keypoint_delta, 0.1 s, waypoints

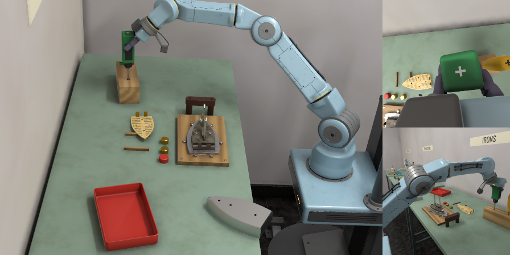R -157 954 1873, -69 72 -11, -15 0 99, 41. Base. Camera 1165, 3 56 83, 100 -6 0

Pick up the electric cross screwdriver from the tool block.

R500473500498501510501501491 B500500500
